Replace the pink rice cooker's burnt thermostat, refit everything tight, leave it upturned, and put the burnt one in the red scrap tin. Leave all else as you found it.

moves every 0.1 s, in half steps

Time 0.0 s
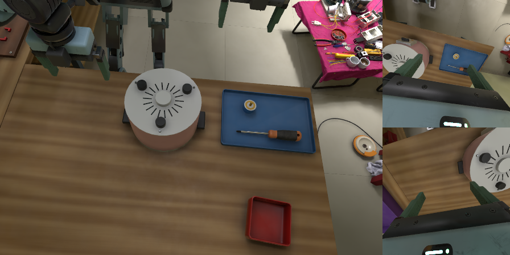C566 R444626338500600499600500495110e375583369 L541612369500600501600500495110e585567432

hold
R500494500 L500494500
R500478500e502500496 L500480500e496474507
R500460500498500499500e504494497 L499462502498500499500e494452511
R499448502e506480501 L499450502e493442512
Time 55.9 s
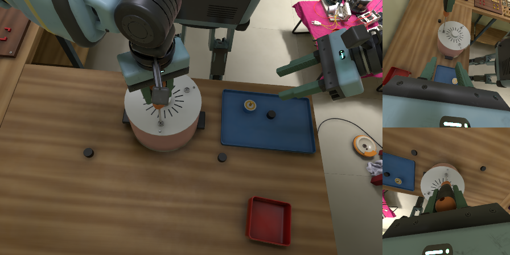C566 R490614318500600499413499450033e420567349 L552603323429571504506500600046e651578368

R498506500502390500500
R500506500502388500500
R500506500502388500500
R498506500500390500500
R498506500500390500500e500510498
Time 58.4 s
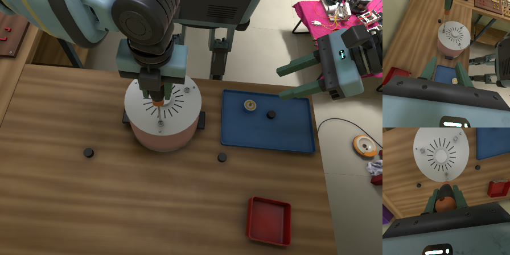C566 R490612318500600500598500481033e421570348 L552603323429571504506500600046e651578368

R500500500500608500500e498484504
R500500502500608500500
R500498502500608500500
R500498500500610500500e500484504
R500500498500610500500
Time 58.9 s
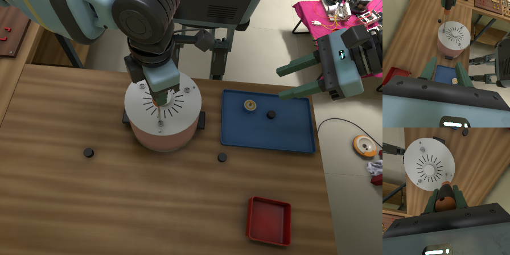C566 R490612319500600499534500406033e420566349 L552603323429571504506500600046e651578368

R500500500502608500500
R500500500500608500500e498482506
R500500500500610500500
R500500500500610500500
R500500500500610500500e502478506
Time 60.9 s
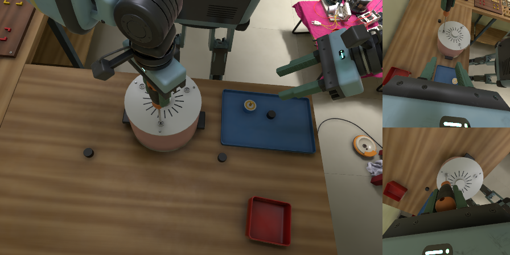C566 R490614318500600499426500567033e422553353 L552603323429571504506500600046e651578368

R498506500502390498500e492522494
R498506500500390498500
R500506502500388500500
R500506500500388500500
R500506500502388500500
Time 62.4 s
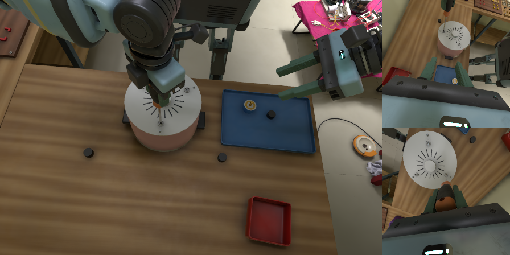C566 R490613319500600499573499432033e420568349 L552603323429571504506500600046e651578368

R500506500500390500500e502516496
R500506500500390500500
R500506500500390500500
R500506500500404500500e500510498
R500506500500424500500
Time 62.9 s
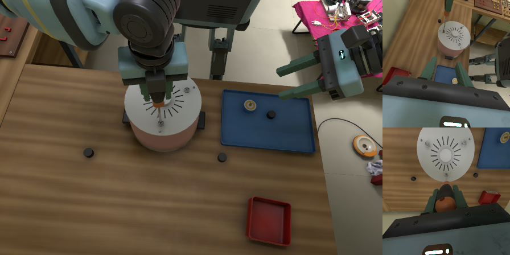C566 R490613319500600499597500523033e420571348 L552603323429571504506500600046e651578368

R500506500500456500500
R500506500502482500500
hold
R500506500
R500504500500500500500
R500496500
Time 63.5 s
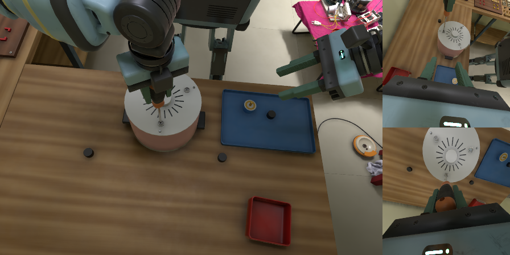C566 R490613318500600500591500542033e421571348 L552603323429571504506500600046e651578368

R500488500500504500500
R500488500500530500500
R500494500500560500500
R500498500500584500500
R500500500500600500500e498484504
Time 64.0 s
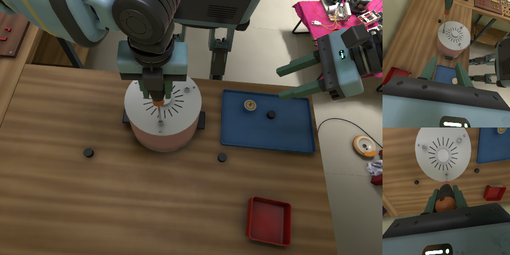C566 R490612318500600499600500492033e421570348 L552603323429571504506500600046e651578368

R500500500502608500500
R500500500502608500500
R500500500500608500500
R500500500500608500500e498480506
R500500500500610500500
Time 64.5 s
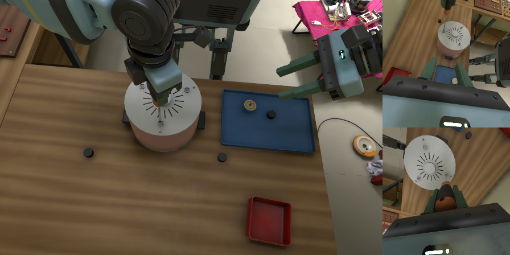C566 R490612318500600500544500410033e420565349 L552603323429571504506500600046e651578368

R500498500500610500500
R500500500500608500500
R500500500500610500500
R500500500500610500500e500480506
R500498500500608500500
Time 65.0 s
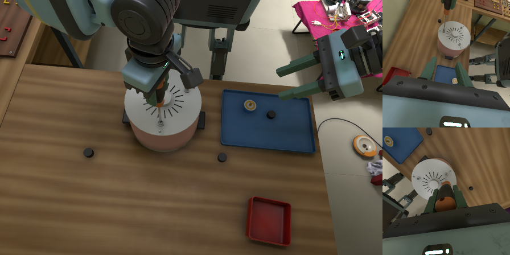C566 R490612318500600499444500417033e420561351 L552603323429571504506500600046e651578368

R500498500502608502500
R500500500502608500500e504480504
R500500500500608500500
R500500500500610502500
R500502502500610500500e504478508
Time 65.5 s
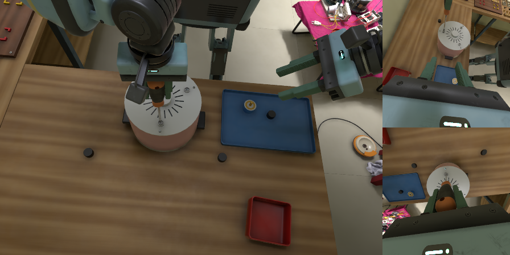C566 R490612318500600500400500506033e421556352 L552603323429571504506500600046e651577368

R500498500500610500500
R500498500500608500500
R500496500500606500500
R500500500502594500500
R500502500500574500500
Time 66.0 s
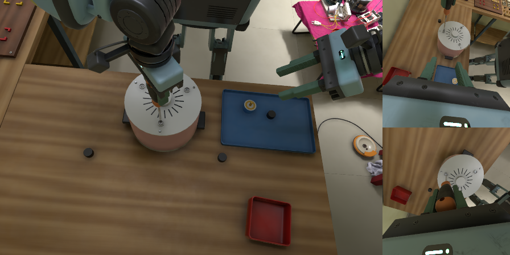C566 R490612318501600500448500585033e422551354 L552603323429571504506500600046e651578368

R500510500500542502500e504488504
R500516500500508500500
R500512500500472500500
R500506500500440500500
R500506500502414500500
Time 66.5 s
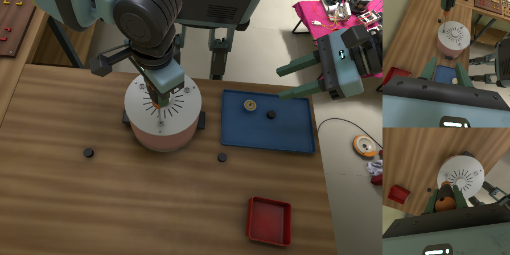C566 R490613318500600499432500574033e423551354 L552603323429571504506500600046e651578368

R500506500502398500500
R498506500500390500500e496522492
R498506500500388498500
R498506500500388498500
R500506500500388500500e500520492
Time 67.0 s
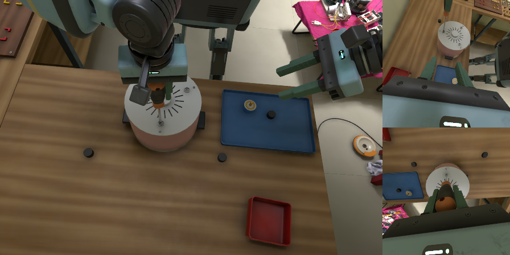C566 R490613318500600499402500480033e421557352 L552603323429571504506500600046e651578368

R500506500500388500500
R500506500500390500500
R498506500500388500500
R498506500500388500500e500518494
R498506500502388500500
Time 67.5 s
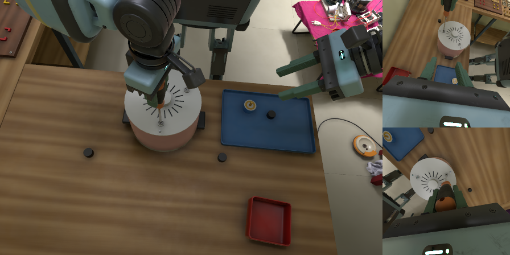C566 R490613318500600499468500405033e420562350 L552603323429571504506500600046e651578368

R500506500500390500500
R500506500500390500500e500514496
R500506500500388500500
R500506500500388500500
R500506500500388500500
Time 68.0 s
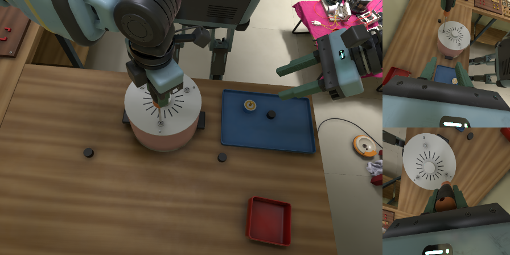C566 R490613319500600499566499425033e420566349 L552603323429571504506500600046e651578368

R498506500502390500500
R498506500502390500500e502514496
R500506500500388500500
R500506500500390500500
R500506500500404500500
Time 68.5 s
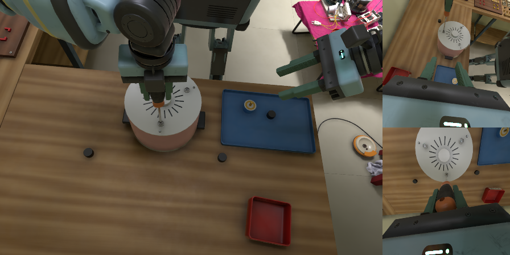C566 R490613319500600499599500516033e420570348 L552603323429571504506500600046e651578368

R500506500502424500500e500510498
R500506500502456500500
R500506500500484500500
hold
hold
R500496500
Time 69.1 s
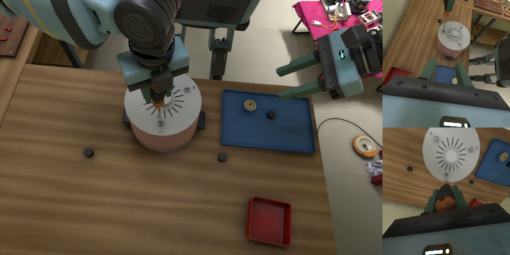C566 R490613319500600499591500542033e421571348 L552603323429571504506500600046e651578368

R500488500502504500500
R500486500502530500500
R500494500500560500500
R500500500500584500500e498486504
R498500500500600500500
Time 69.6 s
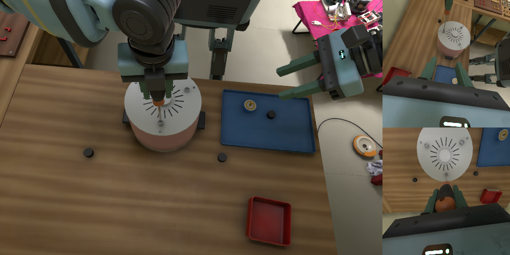C566 R490612318500600500600500502033e421569348 L552603323429571504506500600046e651578368

R500498500500606500500
R500500500500608500500
R500500500500608500500e500484504
R500500500500610500500
R500500500500608500500
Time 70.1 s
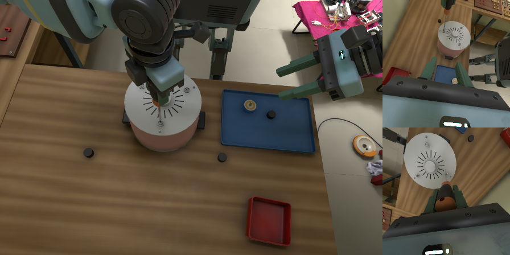C566 R490611318500600500561500421033e420565349 L552603323429571504506500600046e651578368

R500500500500608500500e498482506
R500498500500608500500
R500498500502610500500
R500500500500610500500e500480506
R500500500500610500500
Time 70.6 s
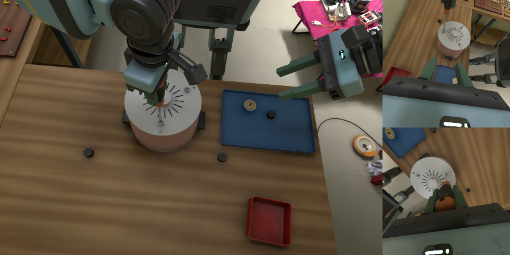C566 R490612318500600500454500411033e421560351 L552603323429571504506500600046e651578368

R500500500500610500500
R500500500500610500500e506478506
R500500500500610502500
R500500500502608500500
R500500500500610500500
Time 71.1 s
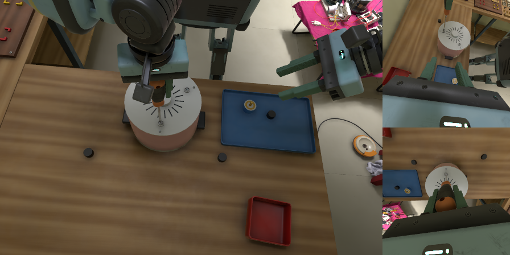C566 R490612318500600500400500496033e421555352 L552603323429571504506500600046e651577368

R500498500500608500500e505474510
R500498502500608500500
R500500500500606500500
R500500500500594500500
R500500498502574500500
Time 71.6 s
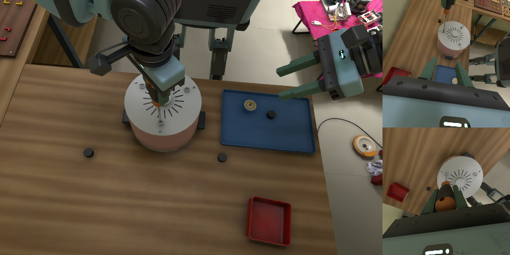C566 R490612318500600499441501581033e423549355 L552603323429571504506500600046e651577368

R500510500502542500500
R500518500500510500500
R500512500500472500500e500504498
R500506500500440500500
R500506500500414500500
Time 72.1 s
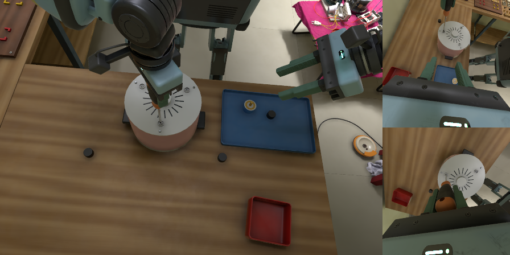C566 R490613318500600500439500579033e423549354 L552603323429571504506500600046e651578368

R500506500500396500500
R498506500500390500500
R498506500500390500500e496522492
R498506500500388500500
R498506500500388500500
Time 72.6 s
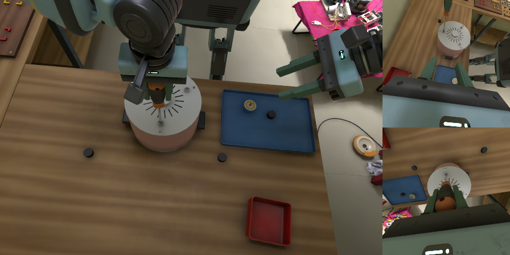C566 R490613319500600499400500491033e422555352 L552603323429571504506500600046e651578368

R498506500500388500500
R498506500502388500500e496520494
R500506500502390500500
R500506500500388500500
R500506500500388500500e500518494
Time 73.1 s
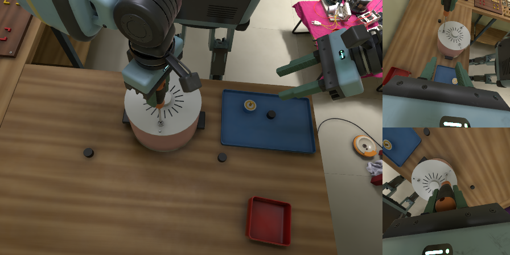C566 R490613319500600499458499409033e421561350 L552603323429571504506500600046e651578368

R498506500500388500500
R498506500502388500500
R500506500502390500500
R500506500502388500500e498518496
R500506500500388500500
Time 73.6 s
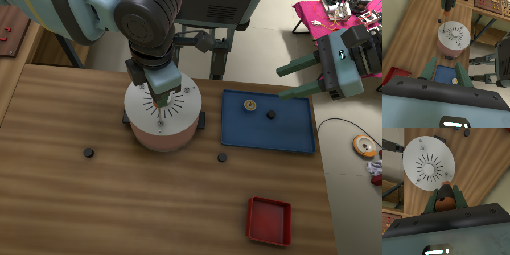C566 R490613318500600499557500418033e421565349 L552603323429571504506500600046e651578368

R498506500500388500500
R498506500502390500500e500516496
R500506500502388500500
R500506500500390500500
R500506500500404500500e500510498
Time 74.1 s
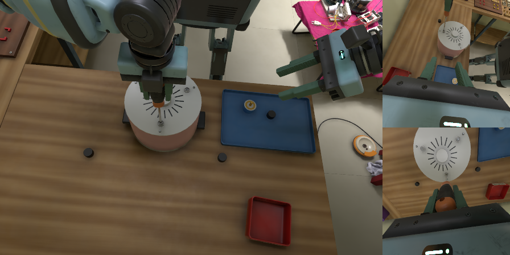C566 R490613318500600499600500507033e421569348 L552603323429571504506500600046e651578368

R498506500502424500500
R498506500502456500500
hold
hold
R500496500
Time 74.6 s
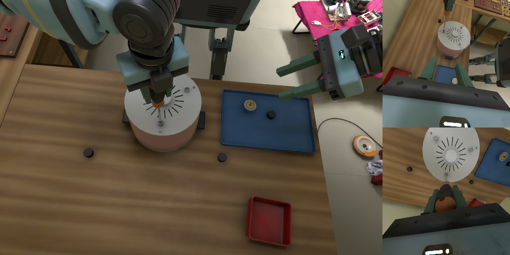C566 R490613318500600499591500541033e420570348 L552603323429571504506500600046e651578368

R500488500500504500500
R500488502500528500500
R500494502500558500500
R500498500502584500500
R500500498502602500500e498486504
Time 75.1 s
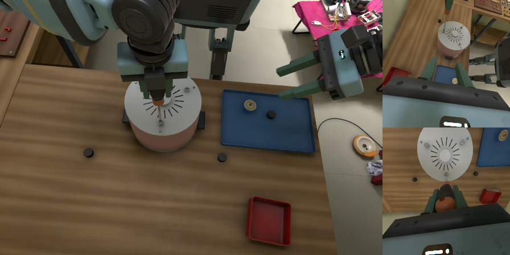C566 R490611319500600500600500502033e421568348 L552603323429571504506500600046e651578368

R500500500500608500500
R500500500500608500500
R500500500500610500500e502482504
R500500500500610500500
R500498500500610500500
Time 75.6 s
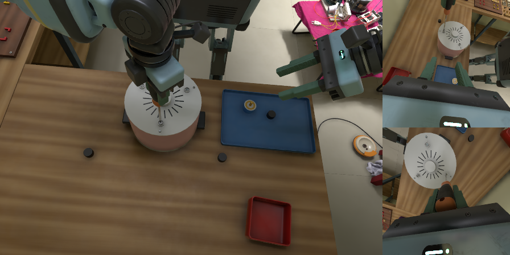C566 R490611318500600500553500415033e420564350 L552603323429571504506500600046e651578368

R500500500500608500500e498482506
R500500500500608500500
R500498500500610500500
R500498500502610500500
R500500500502610500500e506478506
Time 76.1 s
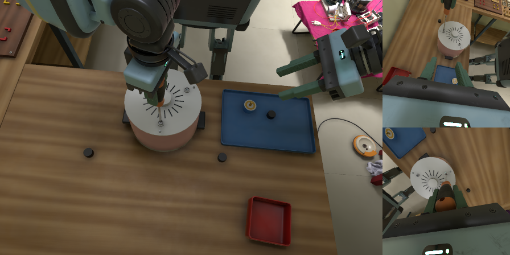C566 R490611318500600500453500412033e421559351 L552603323429571504506500600046e651578368

R500500500500608502500
R500500500500608502500
R500502500500610500500
R500498500500610500500e505474510
R500500500500608500500
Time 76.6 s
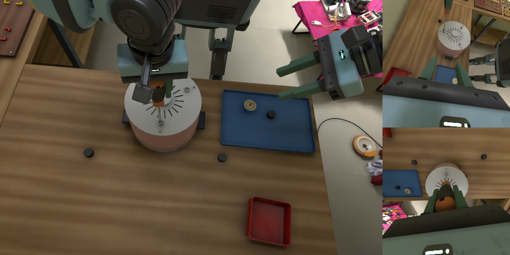C566 R490612318500600500400500496033e422553353 L552603323429571504506500600046e651578368

R500498500500608500500
R500498500500610500500
R500500500500606500500
R500500500500592500500e509474509
R500500500500574500500
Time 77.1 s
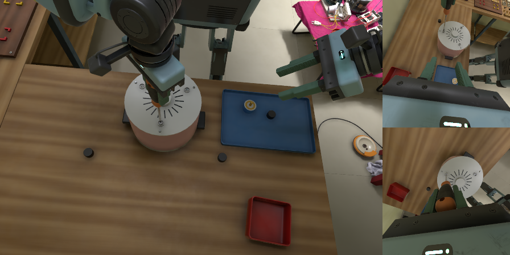C566 R490611318500600499442501581033e423547355 L552603323429571504506500600046e651578368

R500508500502542500500
R500518500502510500500
R498514500500472500500
R500506500500440500500
R500506500500414500500
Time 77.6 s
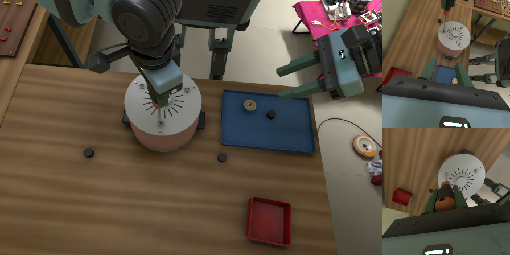C566 R490613318500600500439500579033e423548355 L552603323429571504506500600046e651578368

R500506500500396500500
R498506500500390500500e494522492
R498506500500388500500
R498506500500388500500
R498506500500388500500
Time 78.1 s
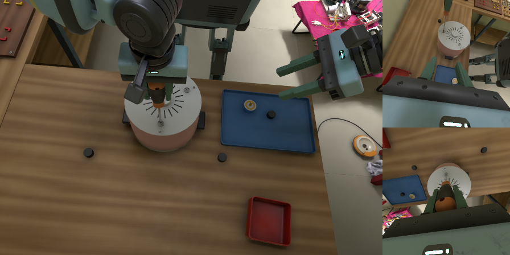C566 R490613319500600499400500490033e422554353 L552603323429571504506500600046e651578368

R498506498500388500500e494520494
R500506498500388500500
R500506500500390500500
R500506500500388500500
R498506500500388498500e498520494
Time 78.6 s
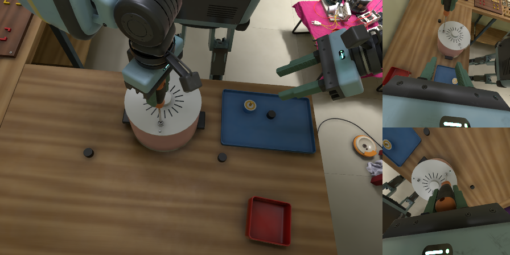C566 R490613319500600499458499409033e421560351 L552603323429571504506500600046e651578368

R498506500502388498500
R500506500500388500500
R500506500500388500500e500520494
R500506500502388500500
R500506500502388500500
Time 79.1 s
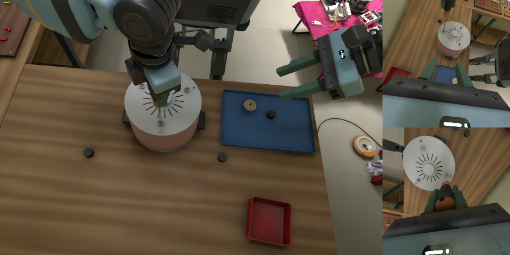C566 R490613318500600499557500418033e420564350 L552603323429571504506500600046e651578368

R500506500502388500500e500516496
R500506500502388500500
R500506500502388500500
R500506500500390500500e500516496
R498506502500404500500
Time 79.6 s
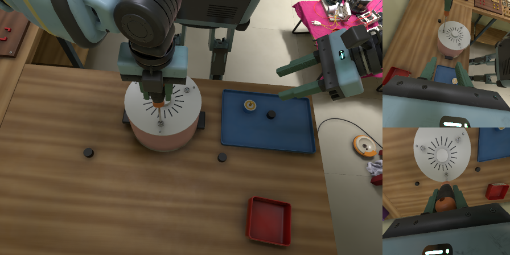C566 R490613318500600499600500508033e421568349 L552603323429571504506500600046e651578368

R498506500502426500500
R498506500502456500500
hold
hold
hold
R500496500
